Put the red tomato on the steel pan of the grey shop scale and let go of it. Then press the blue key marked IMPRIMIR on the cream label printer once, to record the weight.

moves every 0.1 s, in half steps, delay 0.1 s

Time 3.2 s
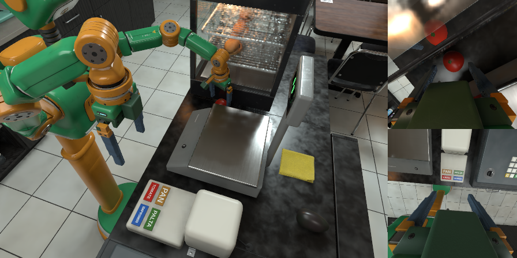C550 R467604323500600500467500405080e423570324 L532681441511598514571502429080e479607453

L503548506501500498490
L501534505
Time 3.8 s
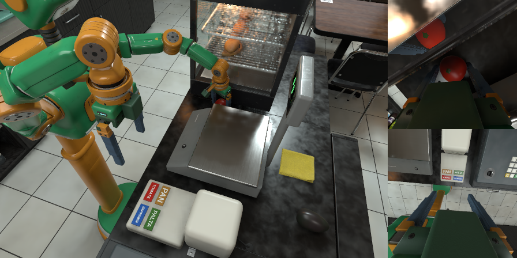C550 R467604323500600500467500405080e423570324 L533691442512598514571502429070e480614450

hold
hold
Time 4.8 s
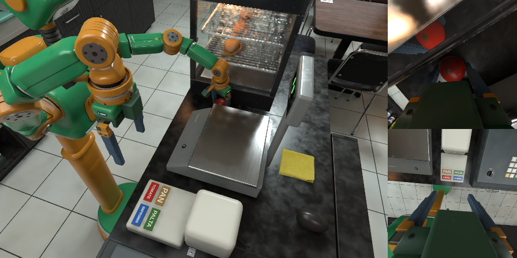C550 R467604323500600500467500405080e423570324 L533691442512598514571502429064e480614450

L503440486499500497497
L507412476498500499497
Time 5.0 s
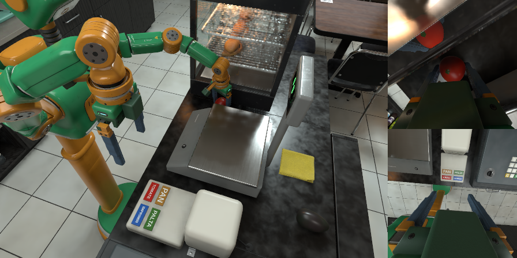C550 R468604324500600500467500405080e423570324 L534687441513598514571501429063e480613450

L506396465498502499497e502450476
L505394450498506499497
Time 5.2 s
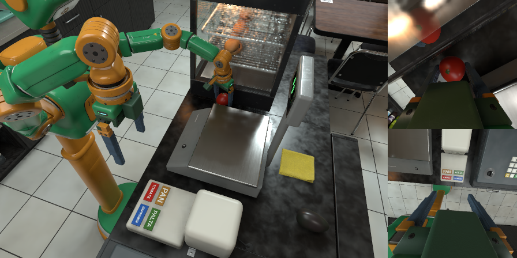C550 R468604324500600500467500405080e423570324 L535677439513598513571500429062e480609450

L504402436498510499500
L498426414498518499497
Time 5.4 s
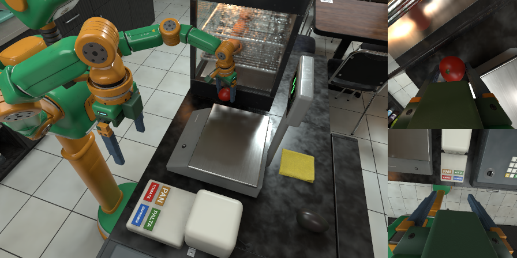C550 R467604324500600500467500405080e423570324 L536666434514598513569500427062e480603448

L492450397500524500500
L486478386500526500497
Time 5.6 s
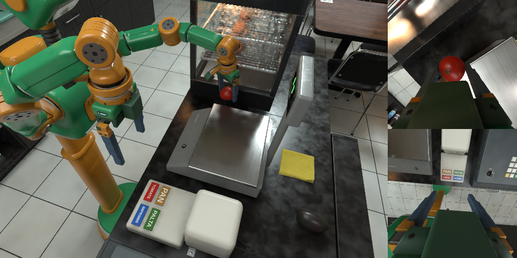C550 R467604323500600500467500405080e423570324 L536659424515598511564499423062e480600442

L483496384500526500500
L480504385499522497500
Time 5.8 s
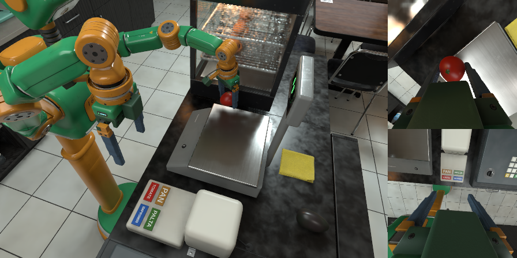C550 R467604323500600500467500405080e423570324 L535658413516598510556500417062e481599435

L479504391499518497497
L482502414498512496500
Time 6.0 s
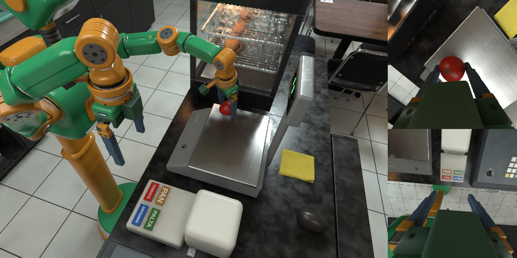C550 R468604323500600500467500405080e423570324 L533658401517598510550500413062e481600427

L485502441
L491502472
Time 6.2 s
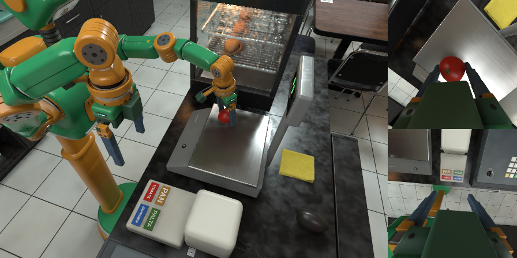C550 R467604323500600500467500405080e423570324 L531658392518598509547499411061e479602420

L492502493498502499500
hold
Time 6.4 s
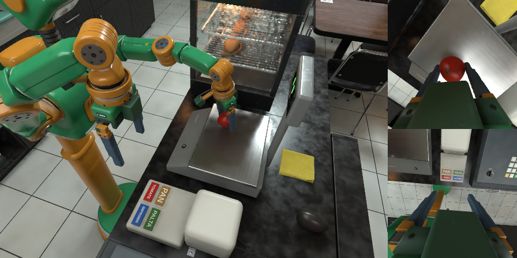C550 R467604323500600500467500405080e423570324 L531659390518598508546499411061e478603416

hold
hold
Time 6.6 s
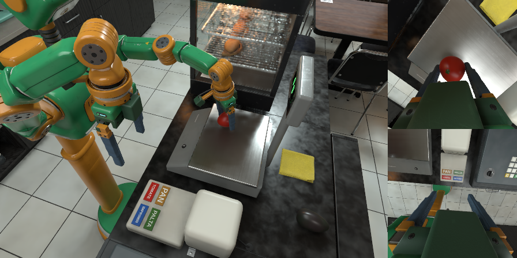C550 R467604323500600500467500405080e423570324 L531659390519598508546498411061e479602417

hold
hold
